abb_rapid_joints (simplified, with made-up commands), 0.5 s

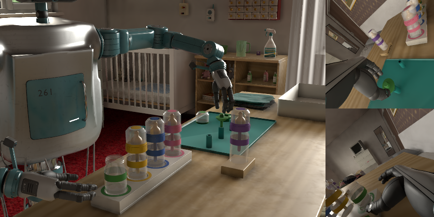R joints 35 58 -56 105 -13 7 147, 500 -141 884, 6 96 -26, 100 -6 0, 73, tips 15 3 124, 21 91 126, 4 90 126. L joints 96 107 -96 104 108 -48 -33, 382 528 925, 0 0 -100, -93 36 0, 44, tips 15 -17 125, 21 -76 126, 4 -76 126. Torso joints 264. Base. Camera 1260 -578 1291, -71 66 -25, 68 73 -1
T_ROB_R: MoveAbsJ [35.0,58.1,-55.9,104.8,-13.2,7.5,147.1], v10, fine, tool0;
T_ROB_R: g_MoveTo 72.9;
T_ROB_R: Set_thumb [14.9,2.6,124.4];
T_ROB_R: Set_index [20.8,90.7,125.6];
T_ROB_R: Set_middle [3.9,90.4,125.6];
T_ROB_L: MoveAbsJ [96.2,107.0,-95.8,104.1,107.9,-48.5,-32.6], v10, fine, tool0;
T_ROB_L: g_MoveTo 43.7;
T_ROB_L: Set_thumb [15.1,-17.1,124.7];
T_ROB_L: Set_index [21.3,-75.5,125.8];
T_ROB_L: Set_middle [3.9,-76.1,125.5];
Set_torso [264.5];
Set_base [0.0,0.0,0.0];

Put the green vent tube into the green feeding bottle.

T_ROB_R: MoveAbsJ [35.0,58.2,-55.9,104.9,-13.1,7.4,147.2], v10, fine, tool0;
T_ROB_R: g_MoveTo 73.3;
T_ROB_R: Set_thumb [14.8,2.8,124.5];
T_ROB_R: Set_index [20.8,90.6,125.7];
T_ROB_R: Set_middle [4.0,90.0,125.6];
T_ROB_L: MoveAbsJ [98.1,106.7,-100.0,103.7,107.4,-46.4,-33.6], v40, fine, tool0;
T_ROB_L: g_MoveTo 21.7;
T_ROB_L: Set_thumb [15.2,-28.5,124.3];
T_ROB_L: Set_index [21.3,-63.9,124.7];
T_ROB_L: Set_middle [3.9,-66.5,125.0];
